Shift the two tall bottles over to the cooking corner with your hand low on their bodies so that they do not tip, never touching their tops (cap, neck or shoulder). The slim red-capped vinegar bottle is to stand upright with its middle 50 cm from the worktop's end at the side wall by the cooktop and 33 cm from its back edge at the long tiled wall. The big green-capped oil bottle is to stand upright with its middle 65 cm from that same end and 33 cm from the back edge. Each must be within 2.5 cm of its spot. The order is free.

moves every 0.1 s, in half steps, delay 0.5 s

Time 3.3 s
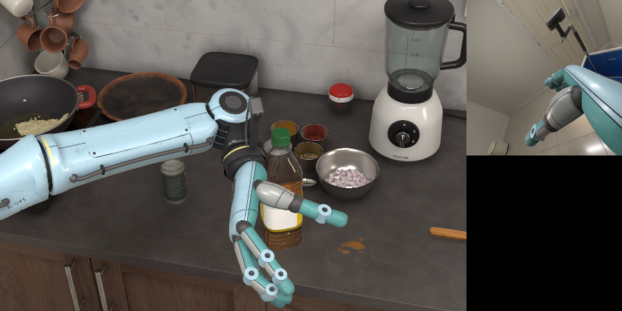C538 R519691439579528446441516421114t518487647i525624648m505625649r485625645l467623622e396674443

hold
R494506509500496500500t500501500i500499500m500499500r500499500l500499500
R486514520500490500500r500499500l500499500
R468526541497482501500t500503501i500498501m500498500r500498500l500499501
R453536559497472501500t500502501m500497500r500498500
R442548576496464500500m500498500l500499501
R436554584496460500500l500501499
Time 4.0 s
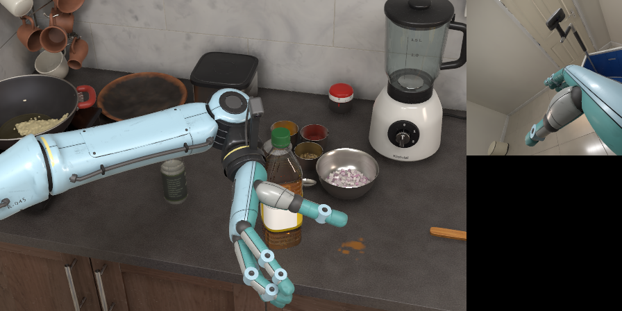C538 R519691439579528446441516421114t518487647i525624648m505625649r485625645l467623622e396674443

R434558590496458500500t500502501i500499500r500499500l500499501
R434560590497458503500t500501500
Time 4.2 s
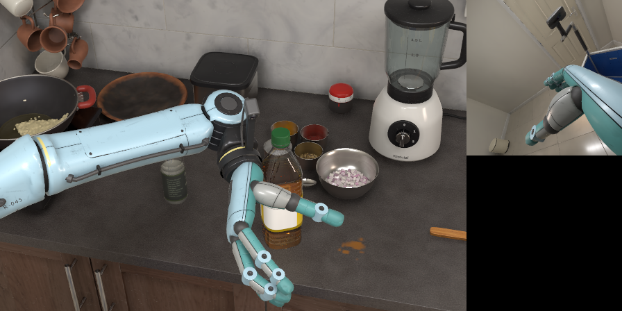C538 R518693442581528449443516419114t518489647i525623649m505624649r485624645l467622623e395673442

R431560591497458503500r500498500l500499500
R434560590497456503500t500506501i500498501m500498500r500497500l500498501
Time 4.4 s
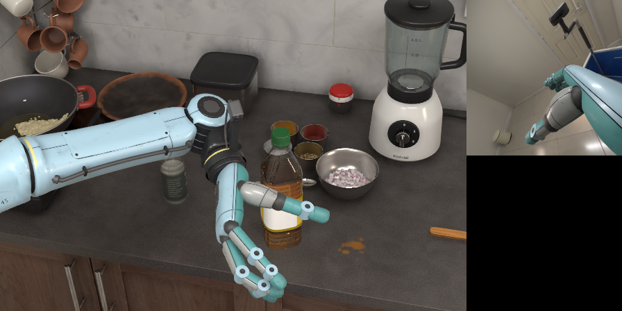C538 R514696447585527456451515414114t518490648i525622649m505622649r485623645l467622623e390672441

R434558590495456502500t500499500i500498500r500499500l500502499
R434558590495456502500t500501500m500499500r500498500l500501500
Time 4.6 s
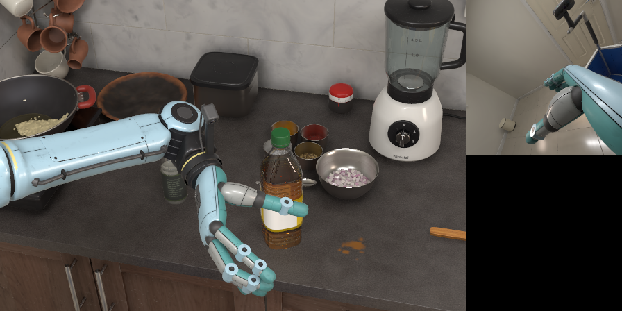C538 R508701455590526466461513409113t518490648i525621649m505622649r485622645l467621624e384671438

R435558592495456502500t500506502i500496501m500498501r500498500l500498501
R436558591497456503500t500498499i500505498m500498500l500501500
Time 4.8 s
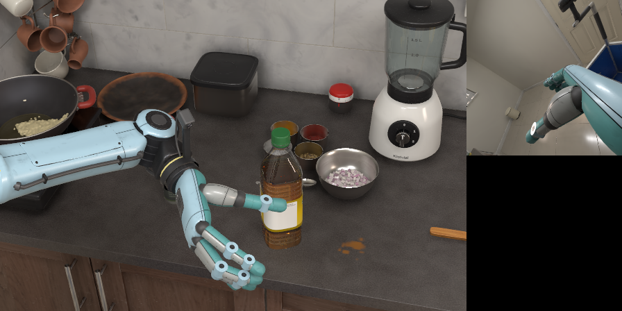C538 R503706464594526477473512404112t518491648i525621649m505622649r485622645l467620624e379671436

R436560591497456503500t500499499i500504498m500496500r500498500l500499500
R436558591497456501500t500499499i500504498l500499501
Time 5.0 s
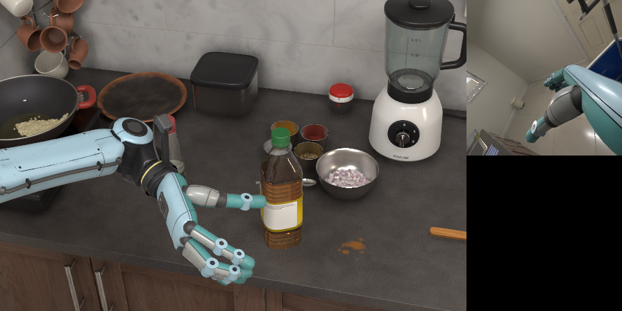C538 R497711472596526489486511402109t518494648i525620650m505621649r485620645l467619624e375671433

R438560591495456502500t500503500i500503498m500497500r500498500l499500500
R439558592495456502500i500504498l500501500
